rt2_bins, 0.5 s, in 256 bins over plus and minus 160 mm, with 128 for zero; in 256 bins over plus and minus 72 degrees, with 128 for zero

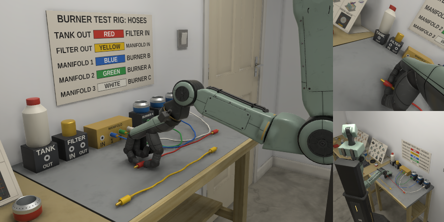R 450 -148 -2, 9 13 -99, 87 -48 2, 5, tips 22 38 128, 24 72 130, 8 52 89, -13 48 80. Base. Camera 304 675 383, 8 -96 -25, -100 -8 -2

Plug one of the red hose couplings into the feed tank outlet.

0 128 128 132 128 128 127 255 129 139 123 130 117 122 128 128 126 128 128 126 128 128 128
